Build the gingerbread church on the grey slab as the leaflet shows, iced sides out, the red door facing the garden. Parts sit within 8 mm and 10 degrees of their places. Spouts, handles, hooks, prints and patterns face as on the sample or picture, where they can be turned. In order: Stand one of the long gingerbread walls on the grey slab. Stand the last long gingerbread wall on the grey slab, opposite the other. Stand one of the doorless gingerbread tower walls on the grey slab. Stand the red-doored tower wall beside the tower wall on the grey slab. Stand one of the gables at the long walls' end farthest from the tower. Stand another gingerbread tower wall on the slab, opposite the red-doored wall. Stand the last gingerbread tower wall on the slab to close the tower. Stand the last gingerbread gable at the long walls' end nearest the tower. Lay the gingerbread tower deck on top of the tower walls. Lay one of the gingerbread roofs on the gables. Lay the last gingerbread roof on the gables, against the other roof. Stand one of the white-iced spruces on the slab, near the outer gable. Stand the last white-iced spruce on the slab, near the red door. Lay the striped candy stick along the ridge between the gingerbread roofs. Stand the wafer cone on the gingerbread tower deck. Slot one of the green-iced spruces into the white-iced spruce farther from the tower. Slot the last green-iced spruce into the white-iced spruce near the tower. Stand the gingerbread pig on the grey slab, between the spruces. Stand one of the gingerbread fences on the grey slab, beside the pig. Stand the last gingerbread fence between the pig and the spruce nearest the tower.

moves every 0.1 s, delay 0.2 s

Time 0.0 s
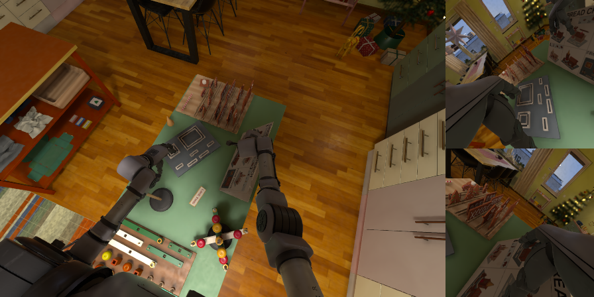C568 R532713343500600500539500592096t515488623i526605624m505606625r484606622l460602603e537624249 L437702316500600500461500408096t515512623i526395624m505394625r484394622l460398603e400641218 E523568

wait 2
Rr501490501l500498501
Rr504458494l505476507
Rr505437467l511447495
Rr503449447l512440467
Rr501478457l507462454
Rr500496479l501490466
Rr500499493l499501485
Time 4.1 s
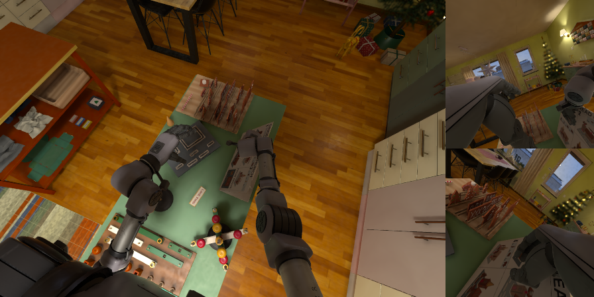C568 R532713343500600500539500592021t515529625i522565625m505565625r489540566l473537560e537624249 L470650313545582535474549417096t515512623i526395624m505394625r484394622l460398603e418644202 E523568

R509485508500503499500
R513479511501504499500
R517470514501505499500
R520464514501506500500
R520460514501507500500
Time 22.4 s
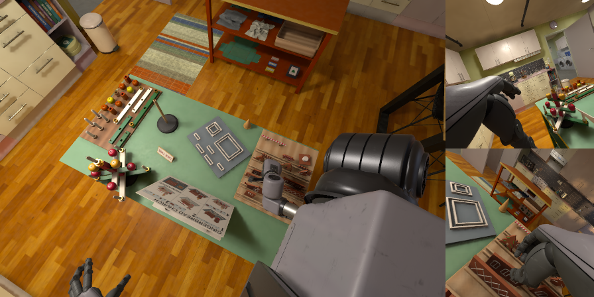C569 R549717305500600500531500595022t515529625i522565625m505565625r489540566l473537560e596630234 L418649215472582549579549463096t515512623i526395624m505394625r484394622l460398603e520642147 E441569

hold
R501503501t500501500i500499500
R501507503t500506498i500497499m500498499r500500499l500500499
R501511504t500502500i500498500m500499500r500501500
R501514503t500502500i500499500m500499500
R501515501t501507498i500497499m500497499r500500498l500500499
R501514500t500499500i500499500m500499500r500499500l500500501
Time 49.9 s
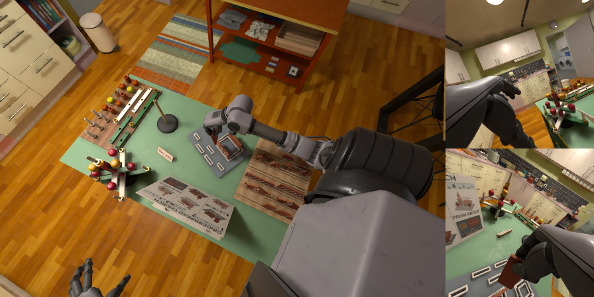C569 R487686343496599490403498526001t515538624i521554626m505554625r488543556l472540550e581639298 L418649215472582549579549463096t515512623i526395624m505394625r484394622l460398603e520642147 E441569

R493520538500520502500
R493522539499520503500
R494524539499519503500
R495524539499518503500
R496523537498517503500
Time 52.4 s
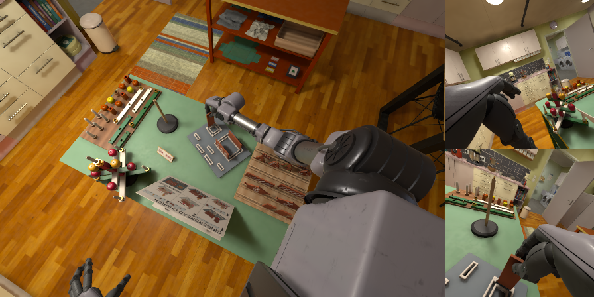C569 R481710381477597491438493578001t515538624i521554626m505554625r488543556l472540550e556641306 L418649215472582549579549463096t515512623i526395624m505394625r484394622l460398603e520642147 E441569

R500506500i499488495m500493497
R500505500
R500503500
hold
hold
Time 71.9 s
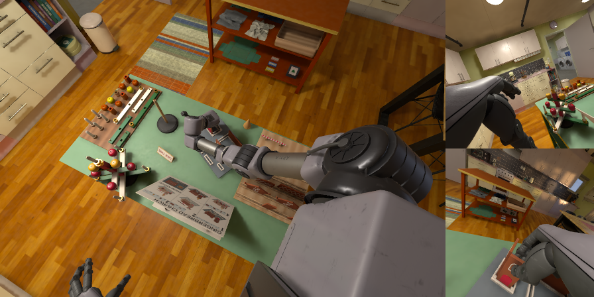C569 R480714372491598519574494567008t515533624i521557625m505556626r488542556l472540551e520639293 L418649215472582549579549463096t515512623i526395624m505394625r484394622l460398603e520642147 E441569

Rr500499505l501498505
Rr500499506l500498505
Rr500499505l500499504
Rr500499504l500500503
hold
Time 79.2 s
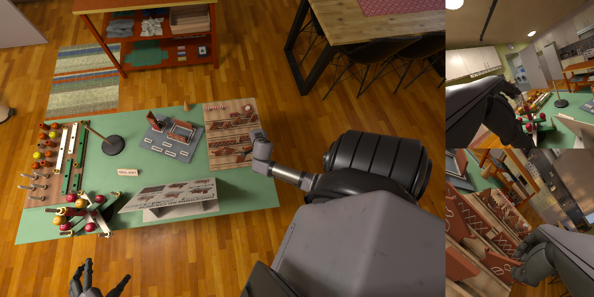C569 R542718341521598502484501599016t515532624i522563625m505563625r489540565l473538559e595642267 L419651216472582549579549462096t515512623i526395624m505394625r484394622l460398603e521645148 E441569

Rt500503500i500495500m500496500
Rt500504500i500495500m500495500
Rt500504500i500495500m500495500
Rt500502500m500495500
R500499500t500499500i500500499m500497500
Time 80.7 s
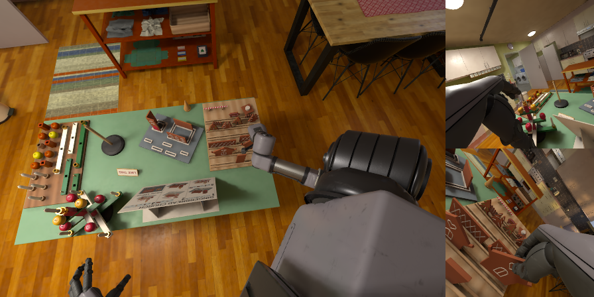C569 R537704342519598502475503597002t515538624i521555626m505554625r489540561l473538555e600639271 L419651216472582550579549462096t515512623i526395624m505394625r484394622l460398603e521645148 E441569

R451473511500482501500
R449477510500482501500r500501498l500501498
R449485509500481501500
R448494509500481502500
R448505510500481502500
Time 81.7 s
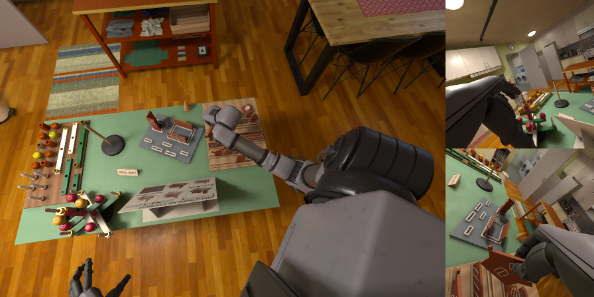C569 R487691353512599511420502560002t515538624i521555626m505554625r488542556l472540551e564650283 L419651216472582549579549462096t515512623i526395624m505394625r484394622l460398603e521645148 E441569

R459536512503486502500
R464536511504488503500
R471533509504491503500
R478526508504494503500
R487518505
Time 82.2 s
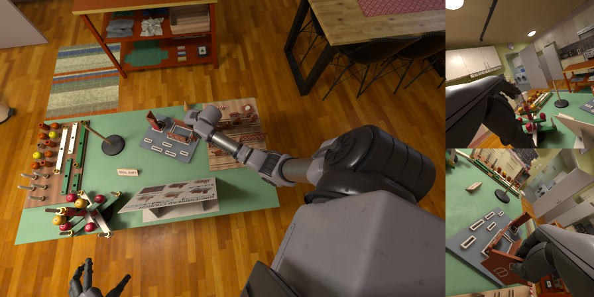C569 R464707360505598518406499535002t515538624i521555626m505554625r488542556l472540551e542649289 L419651216472582549579549462096t515512623i526395624m505394625r484394622l460398603e521645148 E441569

R493512502501499501500
R498506501
hold
hold
hold
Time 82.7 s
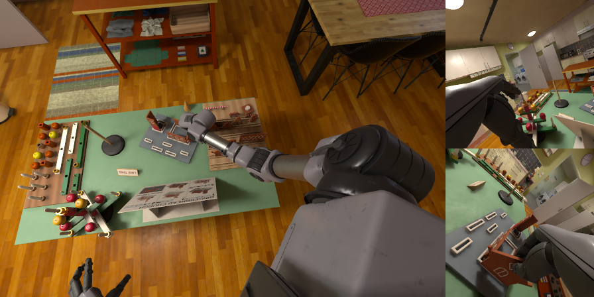C569 R457716362501598521405495529002t515538624i521555626m505554625r488542556l472540551e534646292 L419651216472582549579549462096t515512623i526395624m505394625r484394622l460398603e521645148 E441569

hold
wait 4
R499500500498500501500
R497501500497500502500
R495500501
R494501501499500501500
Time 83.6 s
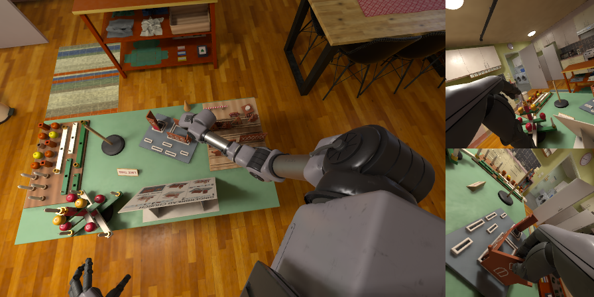C569 R457716362501598520405495530002t515538624i521555626m505554625r488542556l472540551e534646292 L419651216472582549579549462096t515512623i526395624m505394625r484394622l460398603e521645148 E441569

R494501501
R495501502
R496501502
R498503501
R500503500
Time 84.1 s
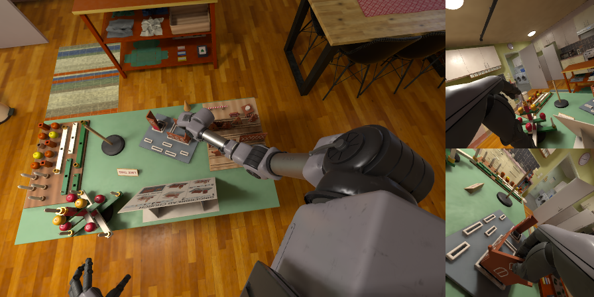C569 R454717363499598518405494530002t515538624i521555626m505554625r488542556l472540551e531645294 L419651216472582550579549462096t515512623i526395624m505394625r484394622l460398603e521645148 E441569

R500504500
R500504500
R500504500
R500505500
R500506500
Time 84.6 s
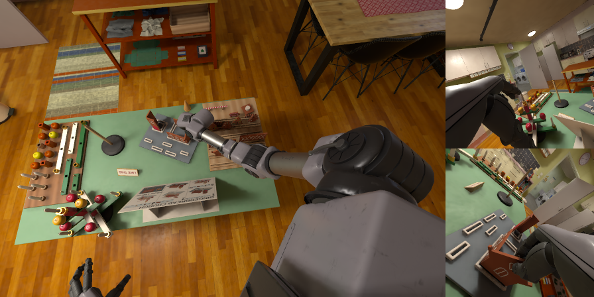C569 R453719363499598518405494530002t515538624i521555626m505554625r488542556l472540551e530644294 L419651216472582550579549462096t515512623i526395624m505394625r484394622l460398603e521645148 E441569

R500505500
R500505500
hold
hold
hold
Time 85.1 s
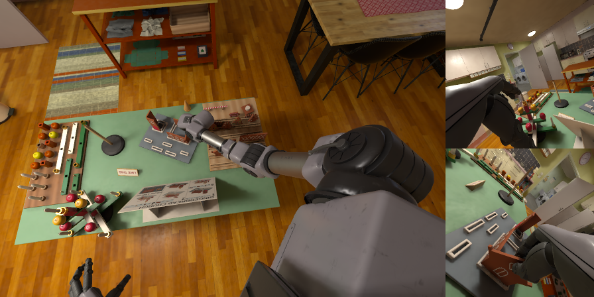C569 R453721363499598519405493530002t515538624i521554625m505554625r488542556l472540551e528643295 L419651216472582550579549462096t515512623i526395624m505394625r484394622l460398603e521645148 E441569

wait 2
Rt501508498i500495498m500497499
R501501500t501500500i500499500m500499500
Rt500499500i500501500m500501500
Ri500501500
Rt500500499i500501500m500501500
Rt500499500i500501500m500502500
Rt500497500i500503500m500503500
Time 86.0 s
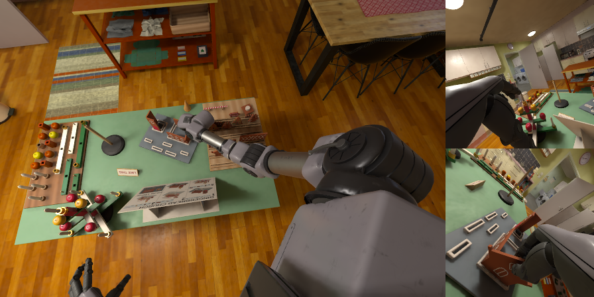C569 R454721363499598518405494530005t515536624i521556626m505556625r488542556l472540551e529644295 L419651216472582550579549462096t515512623i526395624m505394625r484394622l460398603e521645148 E441569

hold
Rt500499500i500503500m500502500r500499502l500499502
Rr500499505l500499504
Rm500501500r500498506l500499505
Rr500499506l500499505
Rr500499505l500499504
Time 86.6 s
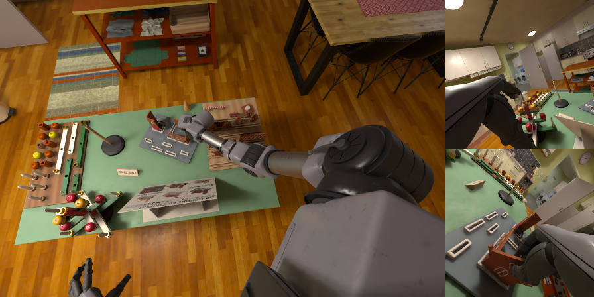C569 R454721363499598518405494530011t515534624i522560626m505559625r488541558l473539553e528643295 L419651216472582550579549462096t515512623i526395624m505394625r484394622l460398603e521645148 E441569

hold
R500498500r500500502
R500494500l500500501
R500490500
R500484500
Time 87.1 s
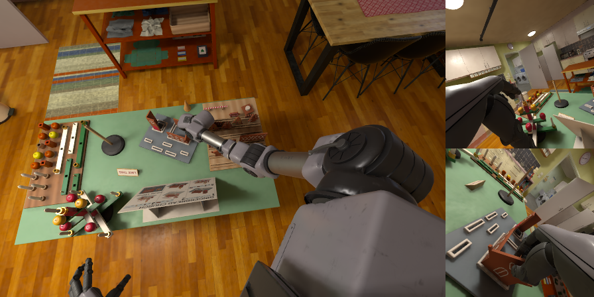C569 R453721363499598518405494530011t515534624i522560626m505560625r489540565l473538559e529644295 L419651216472582550579549462096t515512623i526395624m505394625r484394622l460398603e521645148 E441569

R502480500
R505479499499501499500
R514479496499504499500
R524481493499508498500
R536484489499511497500t500496500i500504499m500504500
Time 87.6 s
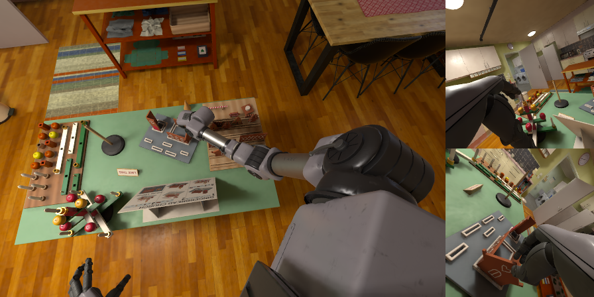C569 R455713363500598518405494530011t515534624i522560626m505560625r489540566l473538560e533645293 L419651216472582550579549462096t515512623i526395624m505394625r484394622l460398603e521645148 E441569

R544484487499513497500t500495500i500505499m500505500
R550485485499514497500i500504500
R552488484499515496500
R552490484499515496500
R552491483499515496500
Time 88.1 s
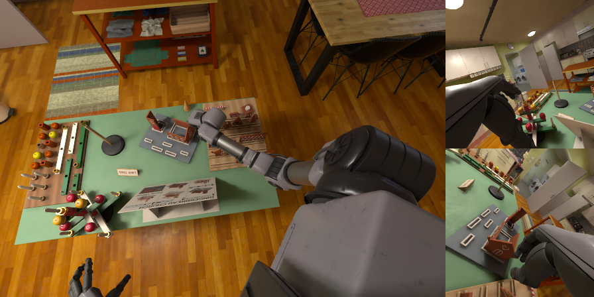C569 R474703357507598516413498548020t515530624i522564625m505564625r489540566l473538560e552650285 L419651216473582550579549462096t515512623i526395624m505394625r484394622l460398603e521645148 E441569

R554493483500515495500
R553494484500515495500
R553496484500516495500
R552498484501516495500
R552500483502516495500
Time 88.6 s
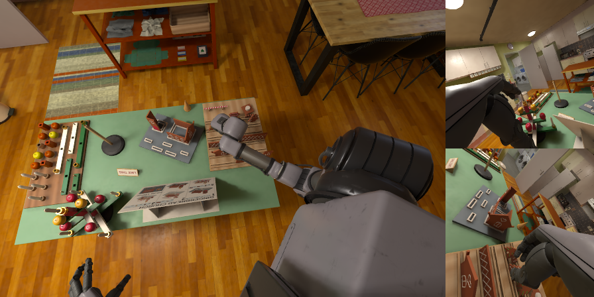C569 R502699348518598512429505570021t515529624i522565625m505565625r489540566l473538560e574650275 L419651216473582550579549462096t515512623i526395624m505394625r484394622l460398603e521645147 E441569

R552502482502516495500
R552505482503517495500
R553508482504517495500
R551511482504517495500
R549513483504517495500
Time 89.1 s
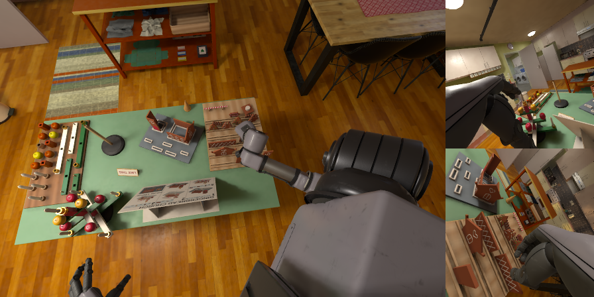C569 R529699339529595508453506588021t515529624i522565625m505565625r489540566l473538560e593643266 L419651216473582550579549462096t515512623i526395624m505394625r484394622l460398603e521645148 E441569

R543514485504515495500
R534515487504512495500
R521513492503508496500
R510510496501504498500
R504507498500502499500
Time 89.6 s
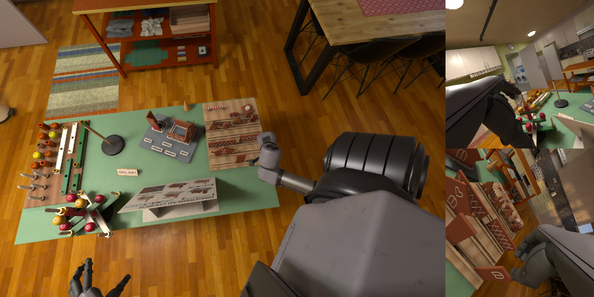C569 R553705330538592506480502598021t515529624i522565625m505565625r489540566l473538560e603636257 L419651216473582550579549462096t515512623i526395624m505394625r484394622l460398603e521645148 E441569

hold
R500501500
hold
hold
hold
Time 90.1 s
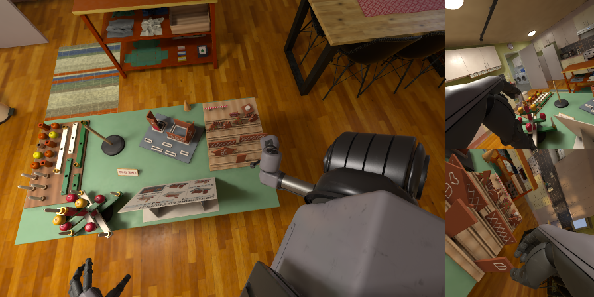C569 R556708329540591505484501599021t515529624i522565625m505565625r489540566l473538560e603637256 L419651216472582549579549462096t515512623i526395624m505394625r484394622l460398603e521645148 E441569

R500506500
R501512501t500501500i500498500m500499500
R501517501t500502500
R500518500t501507499i500496499m500497499r500500499l500500498
R500516500t500502500i500497500m500498500r500500501l500500499
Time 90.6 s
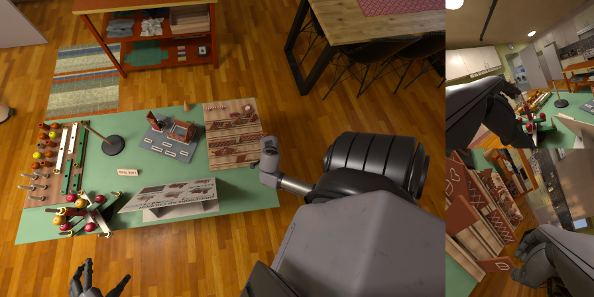C569 R557711329541591505484502599020t515530624i522564625m505564625r489540566l473538560e602637256 L419651216472582549579549462096t515512623i526395624m505394625r484394622l460398603e521645148 E441569

R500512500t500503500i500495500m500496500l500500501
Rr500500501l500500501
Rt500502501i500495500m500496501
Rt500503500i500495500m500496500
Rt500503500i500495500m500495500
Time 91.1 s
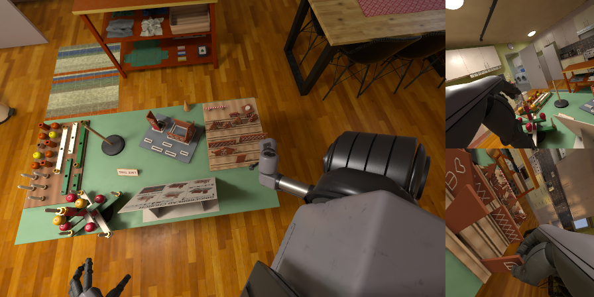C569 R557717330541591505484502599010t515534624i521558625m505560625r489540567l473538560e600639257 L419651216472582550579549462096t515512623i526395624m505394625r484394622l460398603e521645148 E441569

Rt500505500i500495500m500494500
Rt500499500i500499499m500495500
R500497500t500503499i500497499m500499499
R500493500t501510497i500494498m500498498r500500498l500500499
R500487500t502518494i499491497m500496497r500500497l500500497
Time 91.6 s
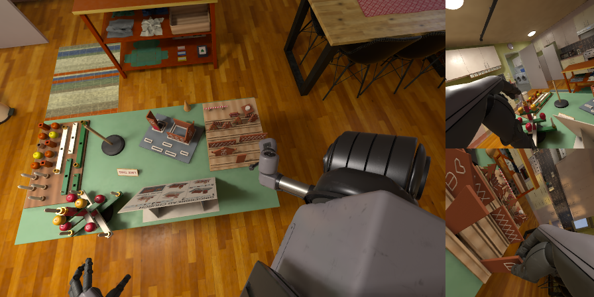C569 R557717329540591505484502599004t515534625i521554626m505553626r489540567l473538559e600639256 L419651216472582550579549462096t515512623i526395624m505394625r484394622l460398603e521645148 E441569

R500483501t502518493i499490496m500493496r500500497
R496482503499497500500t502518493i499489496m500492496r500500497l500500497
R491484505497494500500t502517494r500500497l500500498
R484485509496490501500r500500497l500500498
R479487512495487501500r500500497l500500498
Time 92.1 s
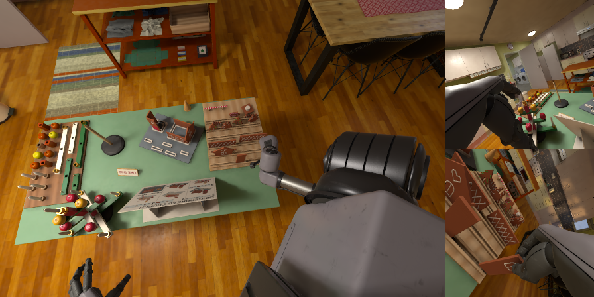C569 R555710330540591505481503598002t515537624i521554626m505554625r489540563l473538556e602637257 L419651216472582550579549462096t515512623i526395624m505394625r484394622l460398603e521645148 E441569

R475486515495484501500
R472486516494482502500m500493497r500501497l500501498
R470486516494481502500
R470485515494481501500
R468486514494481501500r500501499l500501499
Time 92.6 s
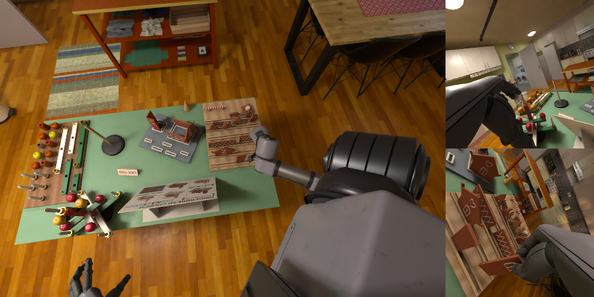C569 R543703337536593507455511589002t515537624i521553626m505553625r488541558l473538553e603638266 L419651216472582550579549462096t515512623i526395624m505394625r484394622l460398603e521645148 E441569

R468487512494482501500
R470488509494482501500
R470488507495481501500r500501499l500501499
R471489505495481501500
R471489504495481501500
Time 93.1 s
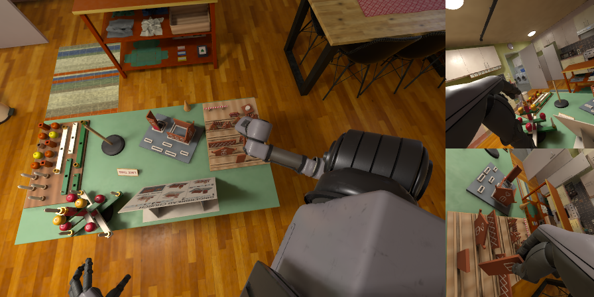C569 R527696343532594509428518567002t515537624i521553626m505553625r488542557l472539552e598640279 L419651216472582550579549462096t515512623i526395624m505394625r484394622l460398603e521645148 E441569

R472488504496481501500
R473487504496481501500
R476487504496482502500
R477487504496481502500
R479487504496480501500
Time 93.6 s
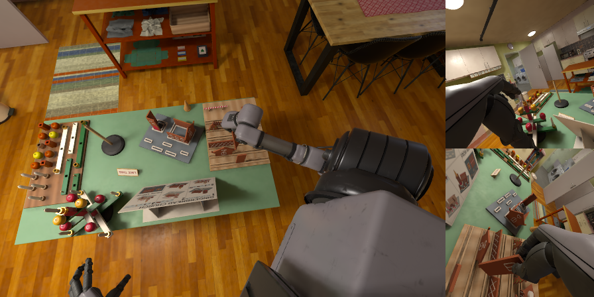C569 R512690346527595512410521537002t515537624i521553626m505553625r488543556l472540551e590642289 L419651216472582549579549462096t515512623i526395624m505394625r484394622l460398603e521645148 E441569

R479488504496481501500
R481490505496481501500
R481491506497481501500
R482492506497481502500
R483493506497481502500
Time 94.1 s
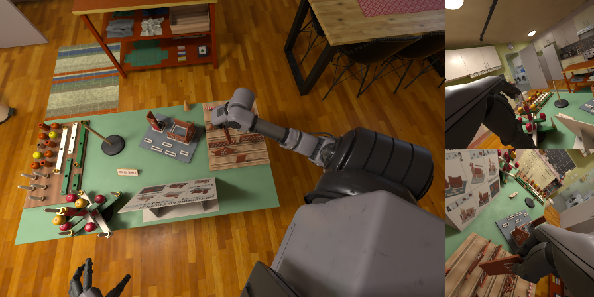C569 R501684348521597515402521502002t515537624i521553626m505553625r488543556l472540551e584640301 L419651216472582550579549462096t515512623i526395624m505394625r484394622l460398603e521645148 E441569

R484496507498481502500
R484498508498481502500
R485501507498481501500
R485501507499481501500
R486501505499483501500
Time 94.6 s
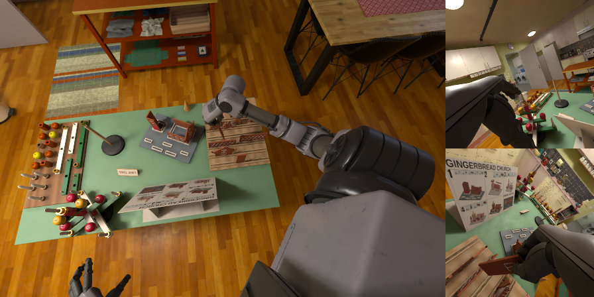C569 R492681352512598516407517467002t515537624i521553626m505553625r488543556l472540551e575639309 L419651216472582549579549462096t515512623i526395624m505394625r484394622l460398603e521645148 E441569

R490501504499486500500
R493501502499491500500
R495501501500495501500
R498501500500498501500
R500500501500499500500
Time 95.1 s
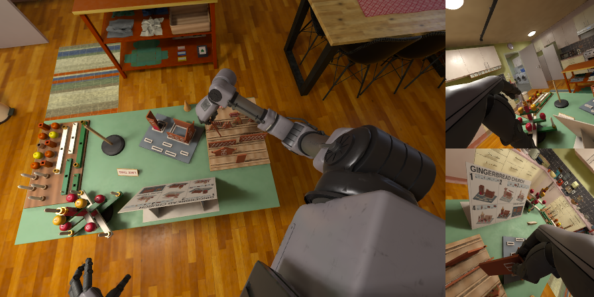C569 R486682354507598517418516445002t515537624i521553626m505553625r488543556l472540551e564639312 L419651216472582550579549462096t515512623i526395624m505394625r484394622l460398603e521645148 E441569

hold
hold
B500499501
B502494506
R500500500 B506483515
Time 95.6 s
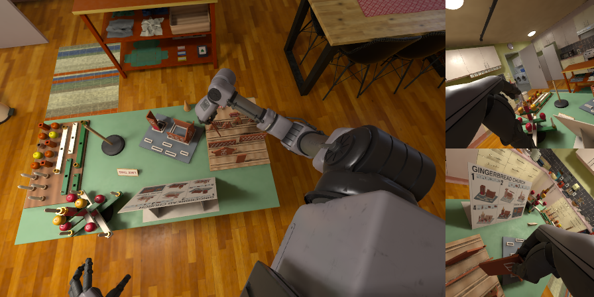C569 R486682354507598517419515444002t515537624i521553626m505553625r488543556l472540551e563639313 L419651216472582550579549462096t515512623i526395624m505394625r484394622l460398603e521645148 E441569

B511471526
B515460537
B518452545
B521444553
B523440556
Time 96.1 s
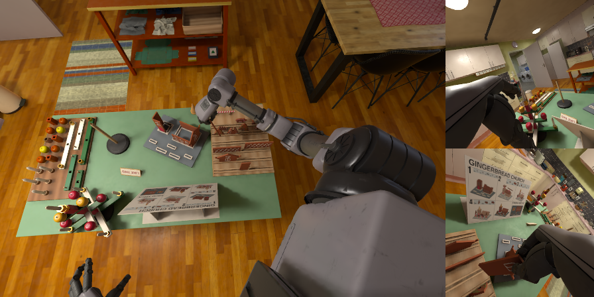C569 R483679359506598518420516443002t515537624i521553626m505553625r488543556l472540551e562636316 L418648220472582549579549463096t515512623i526395624m505394625r484394622l460398603e520642151 E441569

B524438558
B525438558
B523442555
B521447550
B517456541
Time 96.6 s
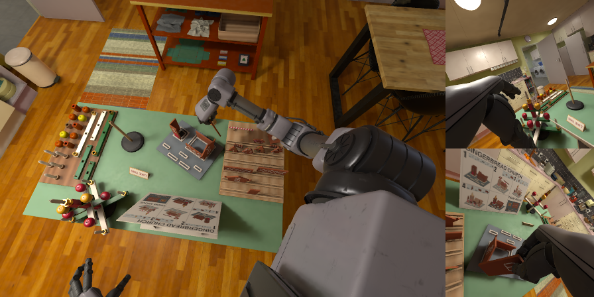C569 R483681357506598518420516442002t515537624i521553626m505553625r488543556l472540551e562638313 L420650216471582549580549465096t515512623i526395624m505394625r484394622l460398603e522643148 E441569

B513465533
B508477522
B504489511
hold
hold
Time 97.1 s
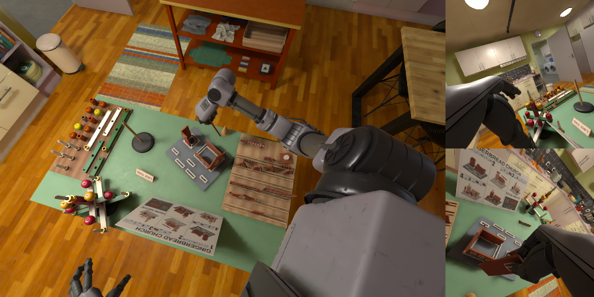C569 R487680354506598518420516442002t515537624i521553626m505553625r488543556l472540551e565637313 L423649215471582549579549464096t515512623i526395624m505394625r484394622l460398603e527642148 E441569

hold
hold
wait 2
R500498499500499502500
R500495499500498503500
R498494500501496506500
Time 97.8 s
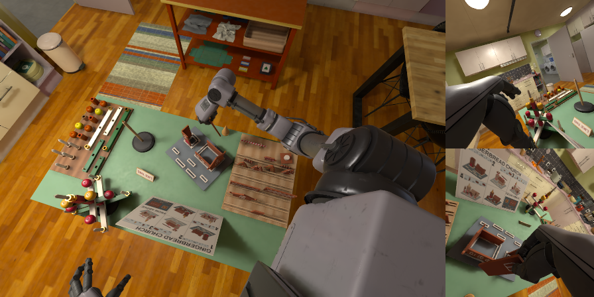C569 R488680354506598518420515443002t515537624i521553626m505553625r488543556l472540551e566637313 L423649214472582549579549464096t515512623i526395624m505394625r484394622l460398603e527642148 E441569

R493496501501495508500
R487507504502493510500
R481520508502492511500
R477533511504491512500
R475541514506491512500
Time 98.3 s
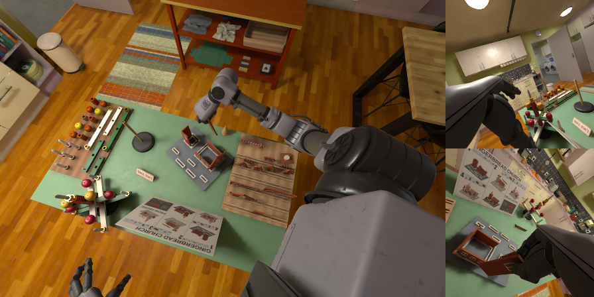C569 R484679354494598519423508437002t515537624i521553626m505553625r488543556l472540551e568635315 L423649214472582549579549464096t515512623i526395624m505394625r484394622l460398603e527642148 E441569

R476545517505492511500t503517494i499488495
R477546518504493509500
R481538514503494507500
R484531507502496505500
R489521501501498503500
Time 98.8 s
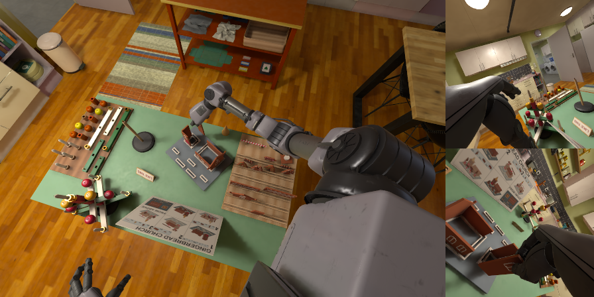C569 R471700362471593523433498426002t515537624i521553626m505553625r488543556l472540551e552636313 L423649214471582549579549464096t515512623i526395624m505394625r484394622l460398603e527642148 E441569

R494512498
R498505498
hold
hold
hold
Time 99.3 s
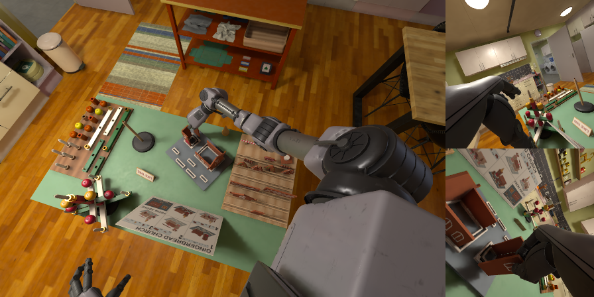C569 R466710363466591523436495423001t515537624i521553626m505553625r488543556l472540551e541634315 L423649214472582549579549464096t515512623i526395624m505394625r484394622l460398603e527642148 E441569

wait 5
R499500500
R498500499499500500500
R497500499498500500500
R498500498498501499500
R497500497
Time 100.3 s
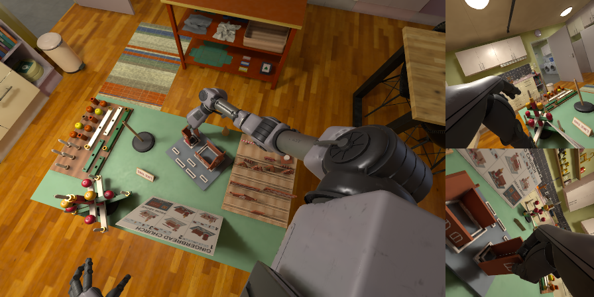C569 R465709363466591522436495423001t515537624i521553626m505553625r488543556l472540551e540634315 L423649214472582549579549464096t515512623i526395624m505394625r484394622l460398603e527642148 E441569

R496501496
R495501496
R496501496
R497502497
R499502498
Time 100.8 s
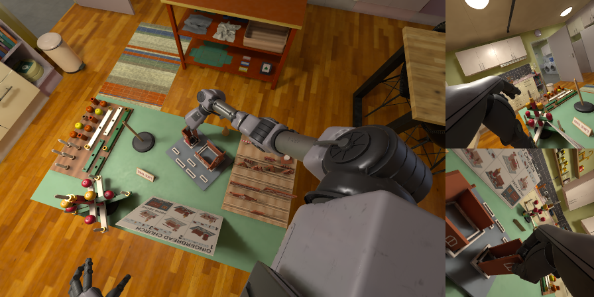C569 R463710361467592521435494424001t515537624i521553626m505553625r488543556l472540551e539634314 L423649214472582549579549464096t515512623i526395624m505394625r484394622l460398603e527642148 E441569

R499502500
R500504500
R500504500
R500504500
R500504500
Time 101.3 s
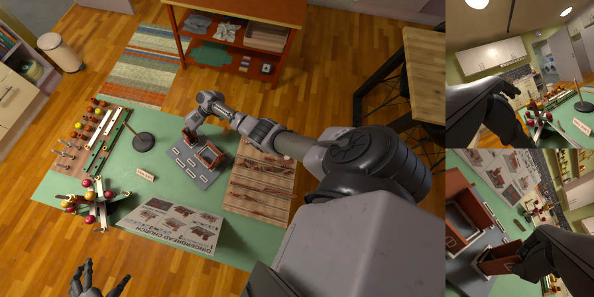C569 R463711360467592521435494424001t515537624i521553626m505553625r488543556l472540551e538634314 L423649214472582549579549464096t515512623i526395624m505394625r484394622l460398603e527642148 E441569

R500504500
hold
hold
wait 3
R500502500
R500504500
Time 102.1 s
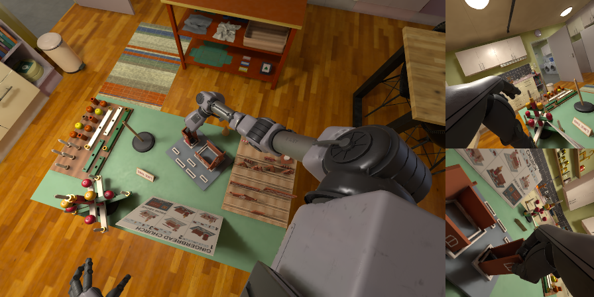C569 R463713360467592521435494424001t515537624i521553626m505553625r488543556l472540551e536633314 L423649214472582549579549464096t515512623i526395624m505394625r484394622l460398603e527642148 E441569

R500504500
hold
R500501500
Rt502513496i499491497m500496498
R500501500t501504499i500497499m500499499
Rt500499500i500501500m500501500
hold
